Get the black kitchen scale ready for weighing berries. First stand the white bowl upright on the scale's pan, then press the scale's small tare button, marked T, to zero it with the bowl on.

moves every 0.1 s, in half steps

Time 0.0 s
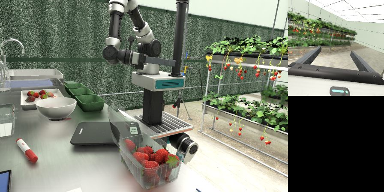C514 R535516464599507485486492401128e471434516

hold
R488502497499506502500
R471504491499514506497
R446506484501526512500
R426510480502534514490
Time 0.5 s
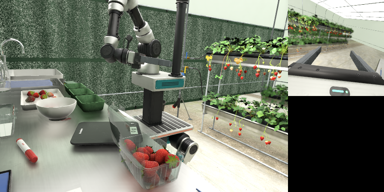C514 R529516462596511475476491403117e471432519

R411514478503540517500
R404516479503544517491
R402516478505544518500
R403516481506544516490
R403516482508544517500
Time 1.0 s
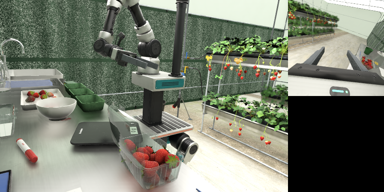C514 R508520458581524447448489415097e473426530

R400518483509544515490
R399520485509544515500
R399522485511544514491
R401522486511544514500
R398522487513544515490
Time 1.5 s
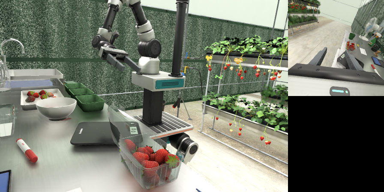C514 R486524454556536426424488436069e476422537

R398526487514544513500
R398526487515544511491
R400528488515544511500
R399530490516544509490
R402534489516544509500
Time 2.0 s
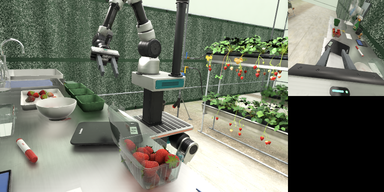C514 R464530452527549417408487463048e478420540

R402536489516546507496
R404540485517546506500
R406544484518546504500
R411550479518544504500
R419556475519544502500
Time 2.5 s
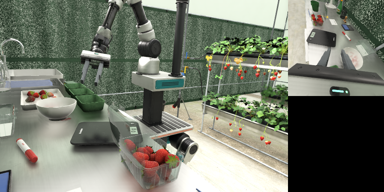C514 R443540448497560420401487493044e478421537

R434556472517538501500
R450554471513532501500
R468544474508520501500
R483534479
R492520488
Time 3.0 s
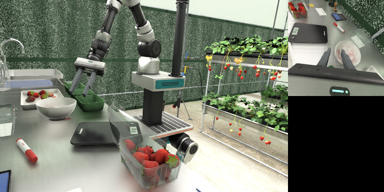C514 R435550443483566426401486510044e475426527

R496508494
R499502497
hold
hold
R498514486
R494530473500500500496
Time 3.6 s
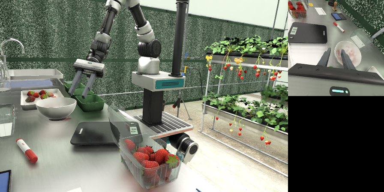C514 R434552441483566426402486510044e474427525

R491546461
R492552459500500500497
R491544465
R494532475
R497516488
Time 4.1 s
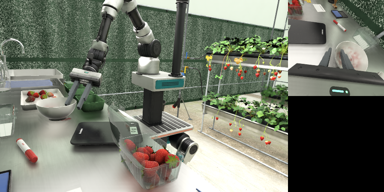C514 R432561434483566426401486510038e470435516

hold
hold
R500500500500502500462
hold
hold
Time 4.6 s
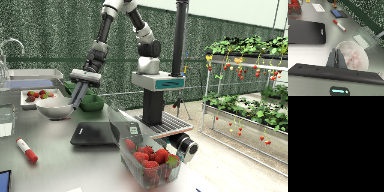C514 R432561433482566427402486511010e470436515

hold
R500498500
R500486500
R500472500
R500456500
R500448500
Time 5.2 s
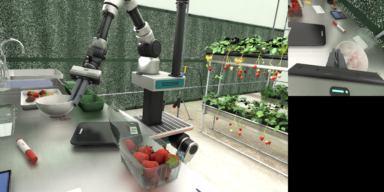C514 R432557433483566427401487511010e471433518

R500452500501498503500
R500466500
hold
R500492500
hold
hold
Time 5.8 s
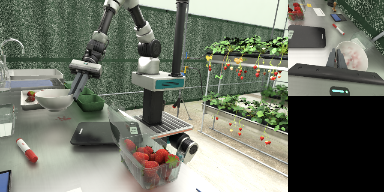C514 R433551433483566427401486510010e473429522

R522494486499498502500
R549490469499494502500
R584484450498488504500
R604482439498486504500
R616482434499484502500
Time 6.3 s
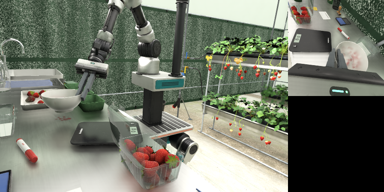C514 R444550426487566426401486505010e478428519

R619482431499484502500
R619484431499482502500
R619488431499482502500
R619494431499482502500
R616500432499484502500
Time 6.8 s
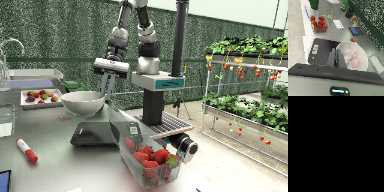C514 R470547411496566425401486493010e488429514

R601518440497488501500
R580536455497492501500e551530446
R547546473e541532448
R522544486499498502500e527528460
R504530495e513520475
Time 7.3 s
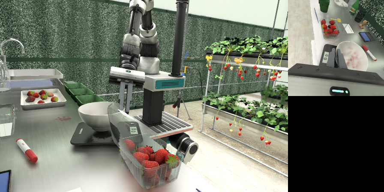C514 R486554402501565424402486487010e497434503

R498520499e507514485
Re505506494
hold
hold
R499502502501500498526
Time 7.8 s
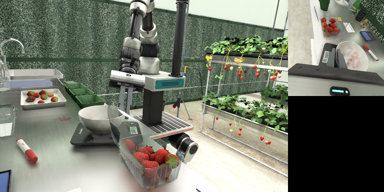C514 R486557401500565424402485486010e497436501

hold
hold
hold
R501498503
R502482516
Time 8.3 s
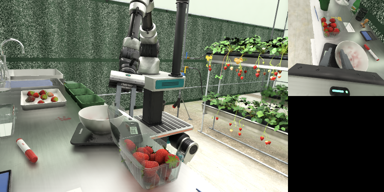C514 R486557402501565424402486486036e497436501

R503460532
R508434550502504496500
R514424561501506492484
R524448563503508488500
R529492561504508486472
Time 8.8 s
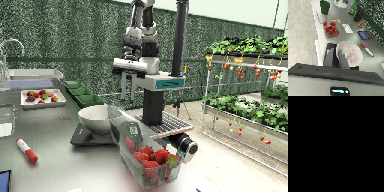C514 R488545412501566425401489489020e498426514

R529548542505510485500e518508484
R521586522505510485500e517536444
R512596508504508486500
R504584502502506490500
R502558501
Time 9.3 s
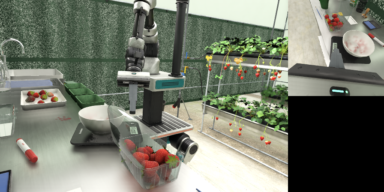C514 R492559417503568426400500496000e500432506

R500540500
hold
hold
R500502500
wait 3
R502504501
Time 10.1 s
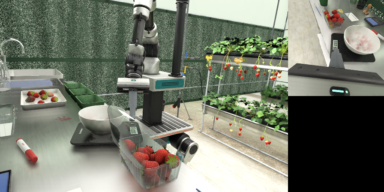C514 R493565417503568426400501496000e500435502

R502508501501498503500
R502512501
R500514500
R500514500500500500500
R500512500
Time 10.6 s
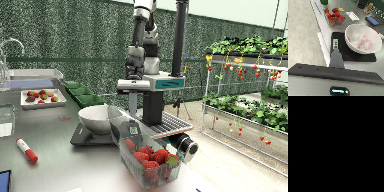C514 R493567417503568427400500495000e501437500

R500510500
R500508500
R500500500
hold
hold
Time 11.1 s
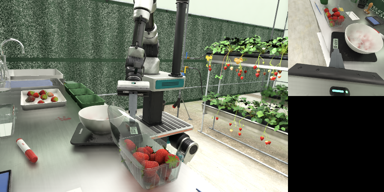C514 R493567417503568427400500495000e501437500

hold
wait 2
R501498503
R501484507
R501466513500500500511
R498440523
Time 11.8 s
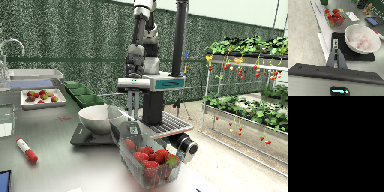C514 R493564419503568427400500495011e501435502

R497420536500500500537
R498410548
R498410554500500500540
R496412557500500500536
R498416558500500500532
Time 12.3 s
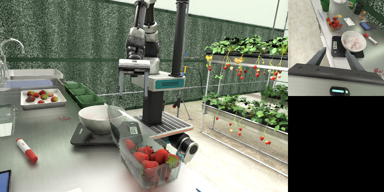C514 R492545430503568426400500496094e501421521

R497430551
R498450539
R499472522
hold
hold
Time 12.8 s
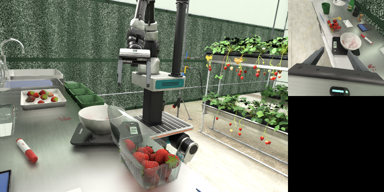C514 R492536436503568427400500496101e503415536

hold
hold
hold
hold
hold
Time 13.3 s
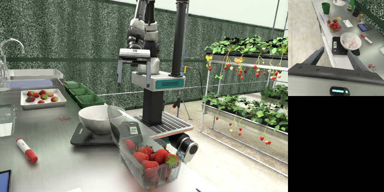C514 R492536436503568427400500496101e503415536

hold
